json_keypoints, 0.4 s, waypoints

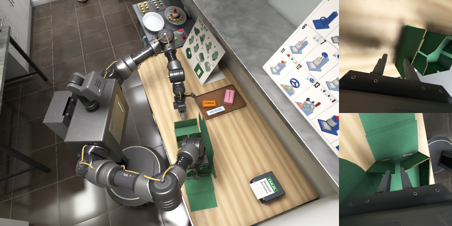R 534 -185 82, 4 1 -100, -99 -17 -4, 25. L 456 142 68, 7 -40 -91, 17 -90 41, 45. Base. Camera 489 -530 1183, -9 53 -84, 100 2 -9
{"right": {"points": [529.4, -185.9, 201.5, 556.0, -181.3, 82.4, 511.2, -188.9, 80.7]}, "left": {"points": [447.8, 190.7, 177.1, 461.7, 113.4, 80.8, 451.0, 171.4, 54.4]}, "base": [0.0, 0.0, 0.000]}

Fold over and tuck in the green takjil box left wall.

{"right": {"points": [531.5, -187.9, 188.0, 554.6, -183.6, 68.2, 510.0, -191.2, 67.8]}, "left": {"points": [450.9, 184.8, 172.0, 464.0, 111.0, 72.8, 453.1, 170.2, 48.5]}}
